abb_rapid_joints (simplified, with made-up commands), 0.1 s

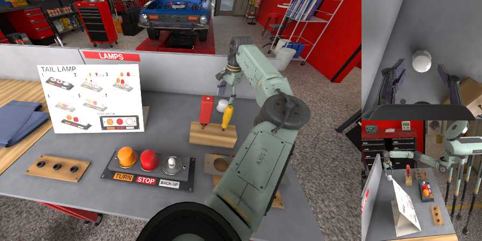R joints 40 101 -86 54 -83 100 -105, 869 -145 83, -1 1 -100, -87 -49 0, 75. Torso joints 598. Base. Head 8 45. Camera 237 11 510, 70 9 -71, 13 -99 0
MoveAbsJ [40.3,100.9,-86.3,54.0,-82.9,99.5,-104.8], v10, fine, tool0;
g_MoveTo 75.5;
Set_torso [597.9];
Set_base [0.0,0.0,0.0];
Set_head [7.6,45.0];

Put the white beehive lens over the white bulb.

MoveAbsJ [40.6,100.7,-86.4,54.7,-83.1,99.0,-104.4], v30, fine, tool0;
